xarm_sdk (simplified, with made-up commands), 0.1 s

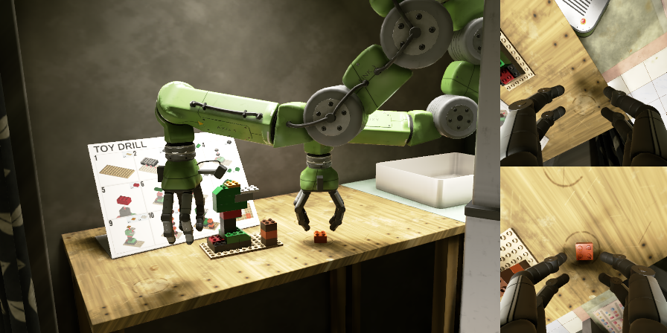R 314 -55 55, 4 -7 -100, -85 -53 0, 48, tips 19 -32 146, 18 32 147, -18 31 146, -18 -31 146. L 421 299 121, 0 0 -100, -50 87 0, 57, tips 18 37 147, 18 -37 147, -18 -37 146, -18 36 146. Base. Camera -233 901 427, 61 -77 -20, -79 -62 -4
right.set_servo_cartesian([314.2, -55.2, 55.3, 179.8, -4.4, -57.9])
right.set_gripper_position(325)
right.move_thumb(18.9, -32.1, 146.4)
right.move_index(18.4, 32.2, 146.7)
right.move_middle(-18.4, 31.3, 146.4)
right.move_ring(-18.4, -31.4, 146.5)
left.set_servo_cartesian([420.9, 298.7, 120.8, 179.9, 0.0, -150.1])
left.set_gripper_position(387)
left.move_thumb(18.3, 36.8, 146.6)
left.move_index(18.4, -36.5, 146.5)
left.move_middle(-18.4, -36.7, 146.0)
left.move_ring(-18.4, 36.4, 146.3)
base.move(0.0, 0.0, 0.0)

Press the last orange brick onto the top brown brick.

right.set_servo_cartesian([315.3, -55.2, 53.6, 179.8, -4.5, -57.8])
right.set_gripper_position(327)
right.move_thumb(18.9, -32.2, 146.3)
right.move_index(18.4, 31.8, 146.7)
right.move_middle(-18.4, 31.7, 146.5)
right.move_ring(-18.4, -31.7, 146.5)
left.set_servo_cartesian([421.1, 299.0, 120.6, 179.9, 0.0, -150.1])
left.set_gripper_position(390)
left.move_thumb(18.3, 37.2, 146.6)
left.move_index(18.4, -36.9, 146.5)
left.move_middle(-18.4, -37.1, 146.1)
left.move_ring(-18.4, 36.4, 146.4)
base.move(0.2, 0.0, 0.0)
